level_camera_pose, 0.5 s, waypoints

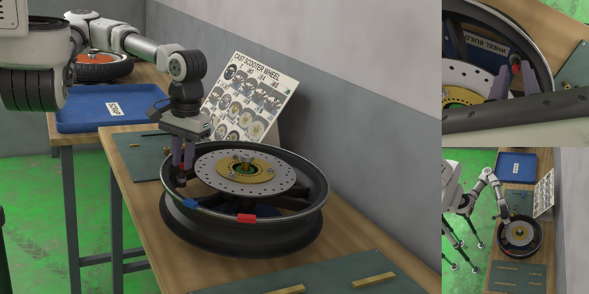R -53 424 870, 0 100 0, -84 0 54, 22. Base. Camera 541, 3 40 92, 100 -8 0
R487606467500600500416500554022 B500500500

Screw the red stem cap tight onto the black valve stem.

R487606467500600500411500454022
